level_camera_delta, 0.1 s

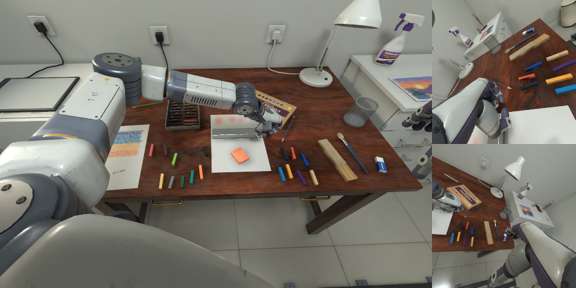R 337 245 196, 0 100 0, 47 0 88, 96, tips 15 -12 123, 21 106 124, 4 106 125, -13 107 122, -28 104 102. L 191 526 463, 5 100 0, -92 5 -40, 5, tips 17 -32 106, 18 -62 108, 6 -43 74, -10 -40 66, -22 -39 59. Base. Camera 1325, 0 78 63, 100 0 0

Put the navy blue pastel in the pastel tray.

R500500500500500500500 L547507482502522498501t500501500i500500500m500499500r500500500l500500500 B500500500
